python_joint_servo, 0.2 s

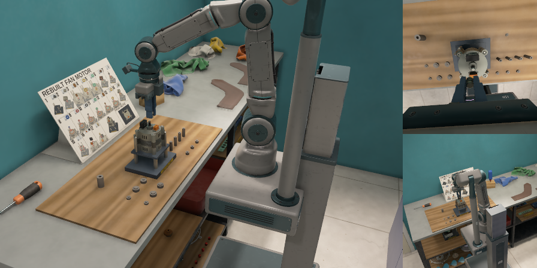R joints -10 1 6 117 0 62 18, 414 105 224, -1 0 -100, -2 -100 0, 13. Torso joints 452. Base. Camera -165 1176 827, 30 -82 -49, -93 -36 2
arm.servo_j([-0.172, 0.022, 0.113, 2.046, 0.003, 1.084, 0.308])
arm.gripper.move(0.013)
torso.move(0.452)
base.move(0.000, 0.000, 0.000)

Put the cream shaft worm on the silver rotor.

arm.servo_j([-0.157, 0.039, 0.099, 2.002, 0.000, 1.109, 0.282])
arm.gripper.move(0.007)
